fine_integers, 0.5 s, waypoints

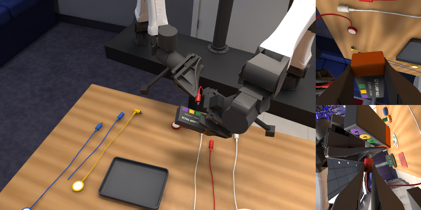R 386 67 971, 39 92 -4, -38 12 -92, 13. L 436 141 932, -2 -69 -72, 92 28 -29, 48. Camera 939 257 1506, -62 -34 -71, -48 88 -1
38573,6741,97114,-14805,6342,124,1273,43573,14121,93167,14349,21733,-8860,4769

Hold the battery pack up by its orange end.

38763,6900,96642,-14867,6310,128,273,43375,13899,93320,14429,21536,-9083,3762
